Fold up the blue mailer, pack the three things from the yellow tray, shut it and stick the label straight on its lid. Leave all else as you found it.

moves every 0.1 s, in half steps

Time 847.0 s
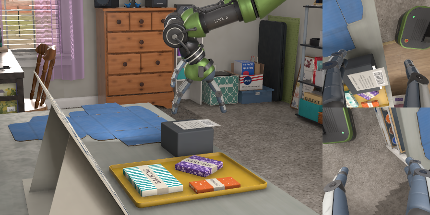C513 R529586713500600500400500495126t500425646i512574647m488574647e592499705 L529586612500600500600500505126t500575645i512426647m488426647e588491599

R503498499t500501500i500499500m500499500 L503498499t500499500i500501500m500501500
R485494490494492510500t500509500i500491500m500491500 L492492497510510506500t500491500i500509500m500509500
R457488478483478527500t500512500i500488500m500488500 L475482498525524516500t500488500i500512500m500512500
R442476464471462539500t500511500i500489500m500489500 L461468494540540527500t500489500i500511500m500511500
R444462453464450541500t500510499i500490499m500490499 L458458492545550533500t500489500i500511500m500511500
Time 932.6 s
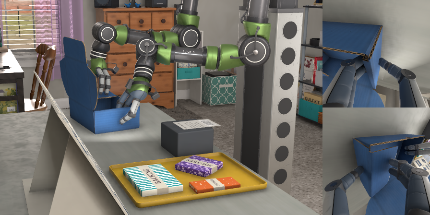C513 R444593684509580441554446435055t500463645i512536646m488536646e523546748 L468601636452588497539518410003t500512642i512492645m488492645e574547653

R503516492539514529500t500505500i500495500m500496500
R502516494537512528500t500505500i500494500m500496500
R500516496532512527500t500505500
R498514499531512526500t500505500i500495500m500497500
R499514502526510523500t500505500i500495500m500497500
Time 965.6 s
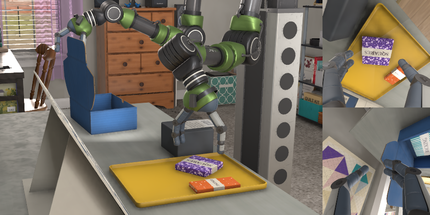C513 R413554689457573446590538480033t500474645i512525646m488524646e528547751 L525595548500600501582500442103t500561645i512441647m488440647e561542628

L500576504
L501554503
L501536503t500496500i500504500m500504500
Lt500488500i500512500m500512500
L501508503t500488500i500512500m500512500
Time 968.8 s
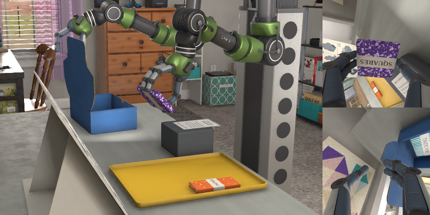C513 R413554690457573446590538480033t500474645i512525646m488524646e528547751 L497573592444570457546570554081t500549645i512452646m488451646e585547657

L467496552562440529500
L465496556566442523500
L461498558568444517500
L455498564571444507500
L451498571572446498500
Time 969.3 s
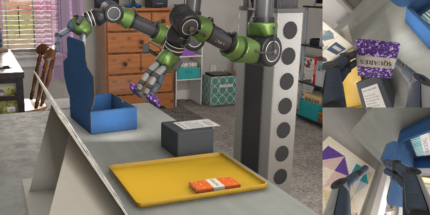C513 R413554690457573446590538480033t500474645i512525646m488524646e528547751 L490573602448579467511545589081t500549645i512452646m488451646e582547655

L442498581572448484500
L435502592569452473500
L426506607561456456500
L417510618551458445500
L411512626537454441500
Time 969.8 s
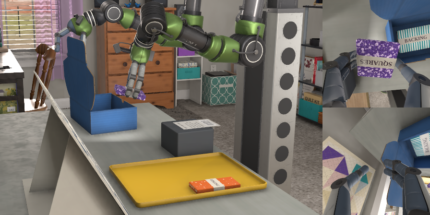C513 R413554689457573446590538480033t500474645i512525646m488524646e528547751 L475574623478597494480501598081t500549645i512452646m488451646e567546646

L411516631525452445500
L413520634515456462500
L417526636506466480500
L420534639502480494500
L425538630500490500500
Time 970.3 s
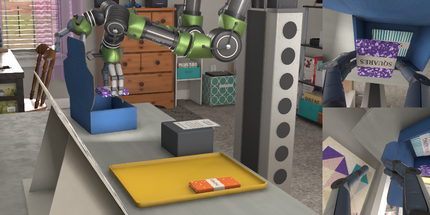C513 R413554690457573446590538480033t500474645i512525646m488524646e528547751 L458579650501600500457500590081t500549645i512452646m488451646e550542647

L448532595
L471518553
L491508518
hold
hold
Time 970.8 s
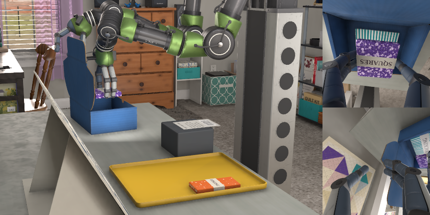C513 R413554690457573446590538480033t500474645i512525646m488524646e528547751 L452583659500600500456500590081t500549645i512452646m488451646e545541650

hold
hold
hold
L502498497
hold
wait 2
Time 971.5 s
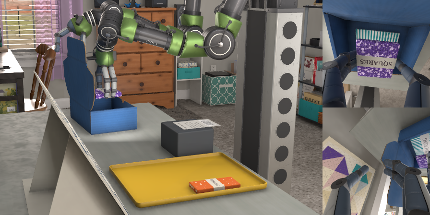C513 R413554690457573446590538480033t500474645i512525646m488524646e528547751 L452583658500600500456500590081t500549645i512452646m488451646e546541650

hold
L505520503
L507542504500498500500
L508562505
L505570503
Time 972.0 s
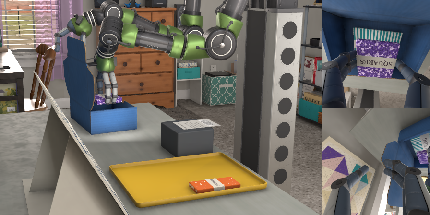C513 R413554690457573446590538480033t500474645i512525646m488524646e528547751 L453589659500600500455500589081t500549645i512452646m488451646e547541650

L503572502
L502570501
L502556501
L502540501t500493500i500505500m500505500
L503522499t500498500i500502500m500502500
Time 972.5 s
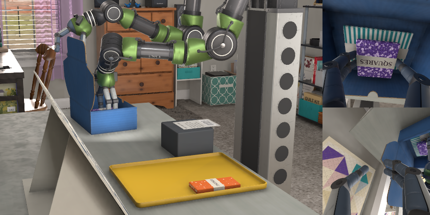C513 R413554690457573446590538480033t500474645i512525646m488524646e528547751 L453601659500600500455500589081t500549645i512451646m488451646e547541650

Lt500501500i500499500m500499500
L503502499t500502500i500498500m500498500
Lt500503500i500496500m500496500
Lt500504500i500495500m500495500
Lt500508500i500492500m500492500
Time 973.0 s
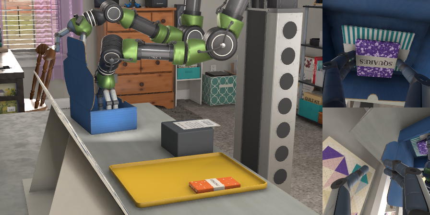C513 R413554690457573446590538480033t500474645i512525646m488524646e528547751 L453602659500600500455500589088t500553645i512448646m488448646e547541650

Lt500506500i500492500m500495500
Lt500503500
Li500498500
L502494501i500501500
L502474501i500502500
L503446499
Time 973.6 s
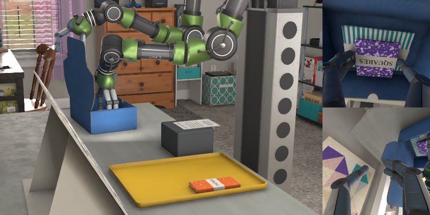C513 R413554690457573446590538480033t500474645i512525646m488524646e528547751 L453601659500600500455500589099t500558645i512442646m488443646e547541650

L505404492
L514376478
L535382444
L558412409500498500500t500504500i500497500m500496500
L577452378500494500500t500513500i500488500m500488500
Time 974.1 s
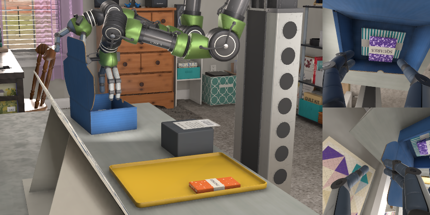C513 R413554690457572446590538480033t500474645i512525646m488524646e528547751 L457582652499600500455499589099t500559645i512442647m488442647e550542649

L587482361500486500500t500512500m500488500
L591500356501472498500
L592508354499460497500
L590508353499452497500
L588508352498448499500
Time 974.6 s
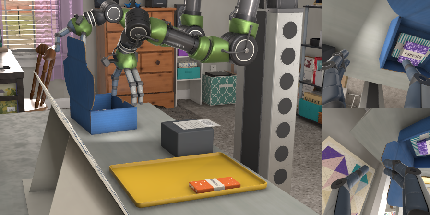C513 R413554690457573446590538480033t500474645i512525646m488524646e528547751 L474580624500600501439499579123t500571645i512430646m488430646e562545645

L588506350498446499500
L586508348498446499500
L584506347498446499500
L584506347498446499500
L584506347498446499500
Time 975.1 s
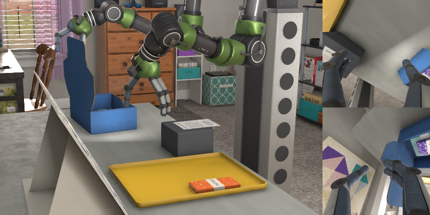C513 R413554690457573446590538480033t500474645i512525646m488524646e528547751 L491581594499600501415499552123t500571645i512430646m488430646e568546642

L584506347498446499500
L584506347498446499500
L584504347498446499500
L584504347498446499500
L583504349498446499500
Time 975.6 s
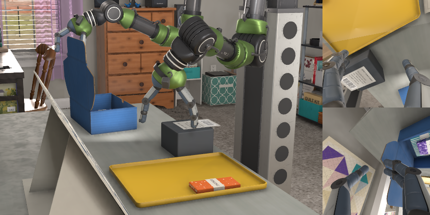C513 R413554690457573446590538480033t500474645i512525646m488524646e528547751 L507583564499600501402499518123t500571645i512430646m488430646e568544634

L583504349498446499500
L583504349498448499500
L584504347498448499500
L582508351498448499500
L577528359498456499500
